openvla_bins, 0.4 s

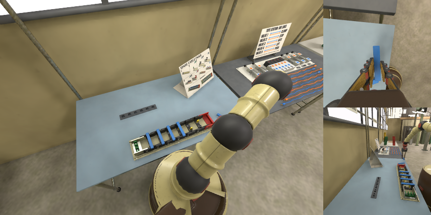R 640 41 1004, 1 58 81, 49 71 -51, 19. Base. Camera 1733, 0 -59 -81

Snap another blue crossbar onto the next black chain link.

44 134 103 128 87 72 21 128 128 128
